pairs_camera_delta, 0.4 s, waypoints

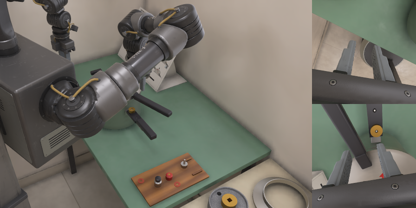R -76 -56 1311, -3 78 63, -78 37 -50, 44. L -404 -186 1484, -4 78 62, 74 44 -51, 28. Base. Camera 988, 3 -78 -62

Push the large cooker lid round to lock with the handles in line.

R: position x=+9 y=+18 z=-6 rotation rx=-0.4 ry=+4.3 rz=+3.9 | L: position x=+0 y=+0 z=+0 | base forward=+0 left=+0 turn_left=+0.0
